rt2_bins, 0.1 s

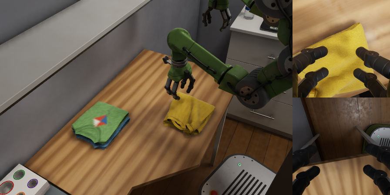R 517 -250 181, 0 0 -100, -99 -10 0, 69, tips 18 -43 146, 18 42 147, -18 42 147, -18 -43 147. L 380 172 91, -1 -9 -100, -13 -99 9, 40, tips 19 28 147, 18 -28 147, -18 -28 147, -18 28 147. Base. Camera -121 808 802, 55 -49 -68, -69 -72 -4

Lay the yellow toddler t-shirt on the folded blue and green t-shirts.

0 130 132 128 128 128 130 115 128 128 128 128 128 128 128 128 128 128 128 128 128 128 128 128 128 128 174 128 128 128 128 128 128 128 128 128 128 128 128 128 128 126
